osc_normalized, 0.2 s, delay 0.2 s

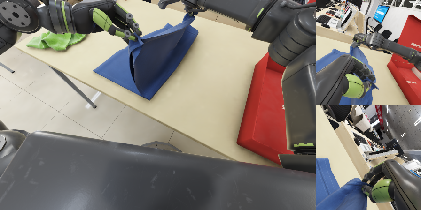R 716 -48 126, 40 -27 -88, 92 13 38, 0, tips 19 44 123, 25 59 126, 4 58 125, -13 53 122, -27 54 109. L 377 116 225, -19 -86 -47, -97 24 -6, 0, tips 10 -47 121, 24 -55 125, 2 -60 127, -12 -51 122, -27 -52 109. Base. Head 9 63. Camera 84 11 427, 45 7 -89, 15 -99 0

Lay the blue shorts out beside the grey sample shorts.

[0.012, 0.039, -0.023, 0.000, 0.000, 0.000, 1.00, 0.000, 0.000, 0.000, 0.000, 0.000, 0.000, 0.000, 0.000, 0.000, 0.000, 0.000, 0.000, 0.000, 0.000, 0.000, 0.033, 0.088, -0.085, 0.000, 0.000, 0.000, 1.00, 0.000, 0.000, 0.000, 0.000, 0.000, 0.000, 0.000, 0.000, 0.000, 0.000, 0.000, 0.000, 0.000, 0.000, 0.000, 0.000, 0.000, 0.000, 0.000, 0.000]
